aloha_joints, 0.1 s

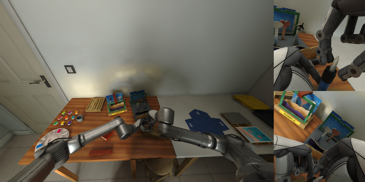R joints 22 49 -48 133 17 -83 62, 520 -197 139, 0 0 -100, 99 12 0, 21, tips 16 33 134, 26 70 135, 7 71 135, -11 46 61. L joints 45 22 -67 85 -143 24 -101, 522 -192 73, -20 -76 -62, -97 26 0, 10, tips 16 -33 133, 18 -70 135, 7 -48 68, -12 -47 61. Torso joints 792. Base. Camera 141 -19 726, 79 -16 -59, -19 -98 0
[0.789, 0.380, -1.162, 1.487, -2.489, 0.418, -1.764, 0.09, 0.016, -0.033, 0.133, 0.018, -0.070, 0.135, 0.007, -0.048, 0.068, -0.012, -0.047, 0.061, 0.392, 0.852, -0.843, 2.329, 0.292, -1.457, 1.076, 0.21, 0.016, 0.033, 0.134, 0.026, 0.070, 0.135, 0.007, 0.071, 0.135, -0.011, 0.046, 0.061, 0.792, 0.000, 0.000, 0.000]

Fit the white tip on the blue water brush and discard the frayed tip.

[0.788, 0.380, -1.162, 1.486, -2.490, 0.417, -1.764, 0.25, 0.014, -0.022, 0.134, 0.016, -0.082, 0.136, 0.007, -0.046, 0.076, -0.011, -0.044, 0.068, 0.448, 0.878, -0.814, 2.392, 0.370, -1.530, 1.095, 0.39, 0.014, 0.022, 0.134, 0.025, 0.080, 0.135, 0.007, 0.082, 0.135, -0.011, 0.043, 0.068, 0.792, 0.000, 0.000, 0.000]
